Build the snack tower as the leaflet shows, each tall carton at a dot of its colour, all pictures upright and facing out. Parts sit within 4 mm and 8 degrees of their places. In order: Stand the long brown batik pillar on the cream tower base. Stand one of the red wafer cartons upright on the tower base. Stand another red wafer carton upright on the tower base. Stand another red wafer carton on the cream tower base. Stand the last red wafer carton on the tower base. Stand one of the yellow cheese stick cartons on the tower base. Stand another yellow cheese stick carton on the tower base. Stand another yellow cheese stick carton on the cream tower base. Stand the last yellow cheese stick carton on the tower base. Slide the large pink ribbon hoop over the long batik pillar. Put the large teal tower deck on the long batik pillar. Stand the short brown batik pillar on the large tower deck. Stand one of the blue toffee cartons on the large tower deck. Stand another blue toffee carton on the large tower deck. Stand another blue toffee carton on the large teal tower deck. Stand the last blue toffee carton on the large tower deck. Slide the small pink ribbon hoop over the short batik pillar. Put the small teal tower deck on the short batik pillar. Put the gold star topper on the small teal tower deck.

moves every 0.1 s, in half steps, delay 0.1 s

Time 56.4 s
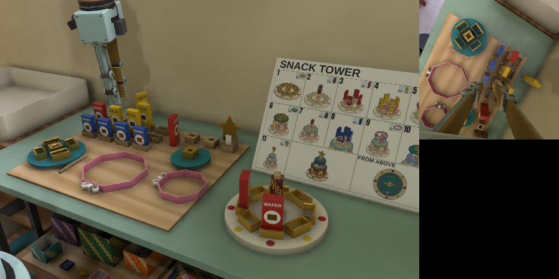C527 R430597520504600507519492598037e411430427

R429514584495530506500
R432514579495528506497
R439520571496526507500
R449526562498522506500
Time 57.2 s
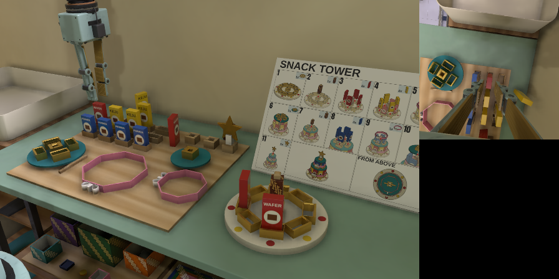C527 R410604544501600499549501587034e403445453

hold
hold
hold
R498512499
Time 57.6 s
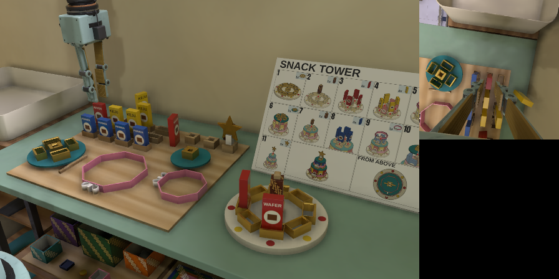C527 R410605544500600500548500588034e403445453

R498524499500502500500
R497540500
R499546502500500500487
R500540500
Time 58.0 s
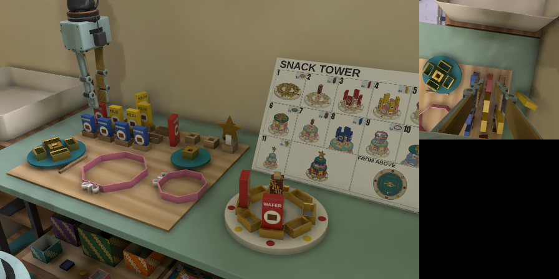C527 R410611544500600500549500587034e403447456

R501526498
R500510500
hold
hold
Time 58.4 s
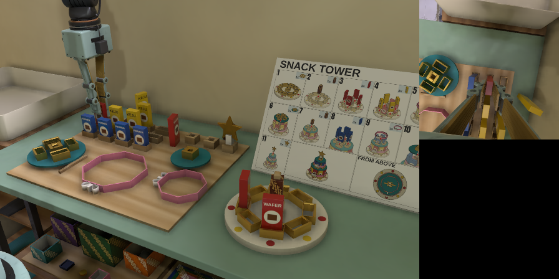C527 R410615544500600500549500587021e404449459

R500498500500500500492
R500500500
hold
hold
hold
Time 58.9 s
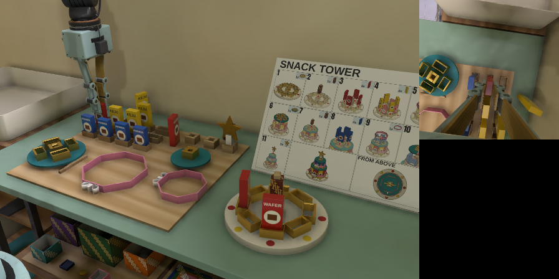C527 R410615544500600500549500587017e404449459

hold
R500486500
R500468500
R500436500
R500412500
R500392497
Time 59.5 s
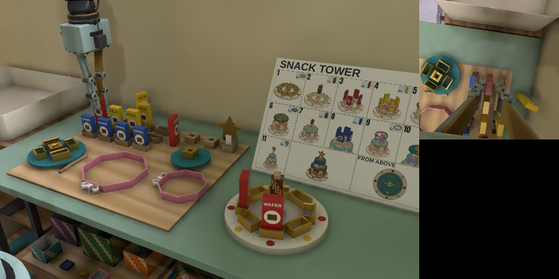C527 R410609544500600500549500587017e403446455

R505390494500498500500
R526402478497490500500
R551420457497482500500
R572448438497474500500
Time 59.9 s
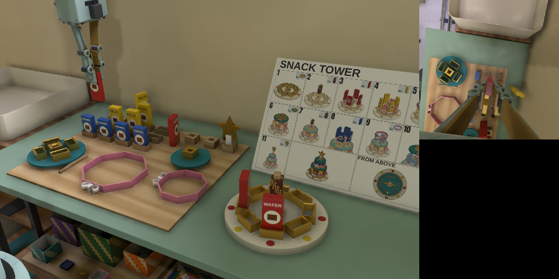C527 R412587542501600501546499589017e403438443

R584470426499470502500
R586488423498468499500
R588496422497468497500
R588500422495468496500
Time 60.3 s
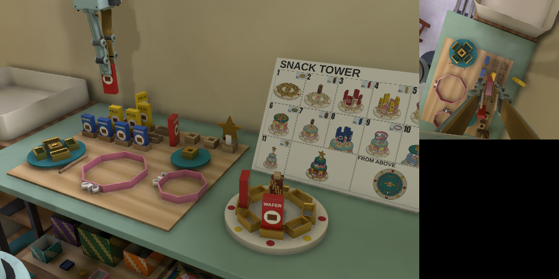C527 R427580528498600502527499596017e410431429

R589502423495468496500
R589502423497468497500
R589502423498468496500
R588502422498468496500
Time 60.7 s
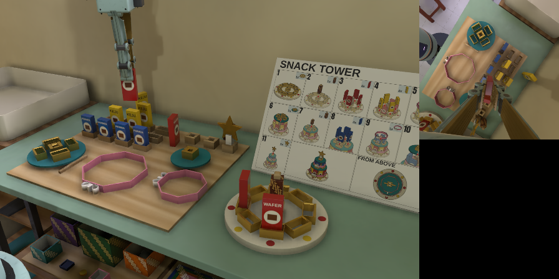C527 R445580512498600501504499600017e416427419

R586502421497468495500
R589502420495466496500
R589502423495466496500
R589504423495468496500
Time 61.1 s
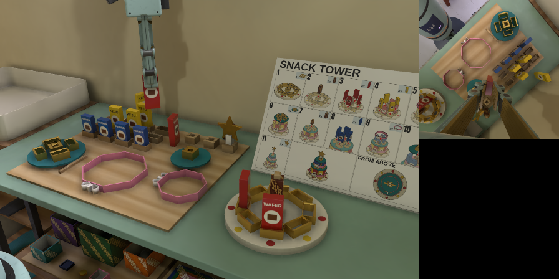C527 R463580496498600502481498598017e422425410

R588502422497468495500
R588500422497468495500
R588502422497468495500
R588502422497468495500
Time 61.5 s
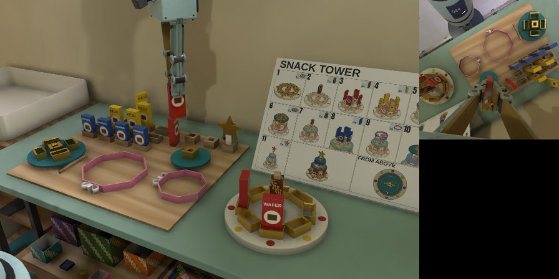C527 R480580480498600502459498591017e428424403

R588502422497468497500
R588502422495468496500
R590504422495468496500
R589504423497468495500
